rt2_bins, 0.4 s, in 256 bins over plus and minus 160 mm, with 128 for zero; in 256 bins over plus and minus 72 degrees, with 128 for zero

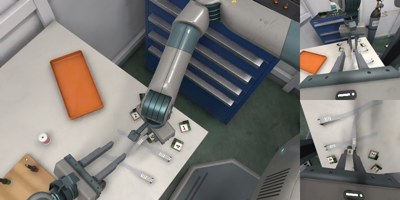R 445 19 15, 0 0 -100, 95 -31 0, 24. L 490 155 129, -13 -86 -50, -99 15 0, 40. Camera 309 252 962, 21 -32 -92, -82 -57 1

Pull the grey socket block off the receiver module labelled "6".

0 130 127 143 133 126 131 255 124 98 119 128 128 128 175
